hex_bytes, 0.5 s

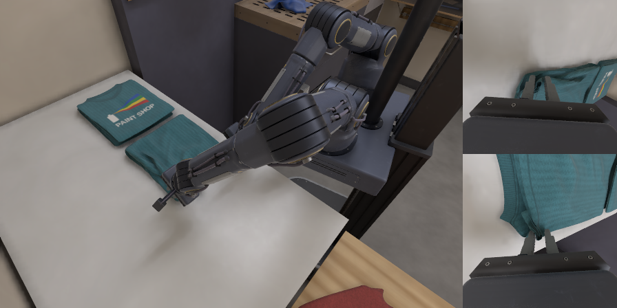R -6 711 648, -39 85 36, -62 -53 58, 20. L -180 710 470, -38 85 36, -62 -53 58, 20. Base. Camera 756, 0 75 66, 100 0 0

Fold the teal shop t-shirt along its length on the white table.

8027AA7368347F57F8D237FD7A873682981180BD28800800800
